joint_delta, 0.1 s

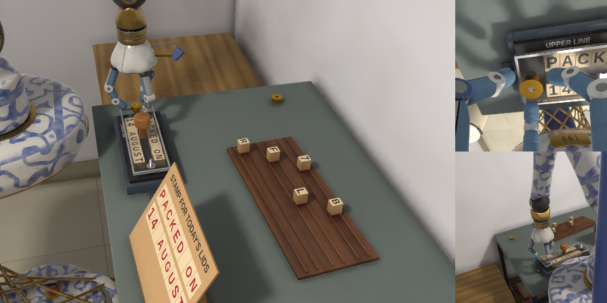R joints -44 19 -30 140 24 25 121, 337 82 863, -1 1 -100, -62 -79 0, 40, tips 0 -28 147, 24 13 146, -24 14 146. Torso joints 527. Base. Camera 242 -929 1499, 23 76 -61, 96 -27 3

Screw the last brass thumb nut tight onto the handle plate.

R483482480490469526515501t500500500i500501500m500501500 B500500500
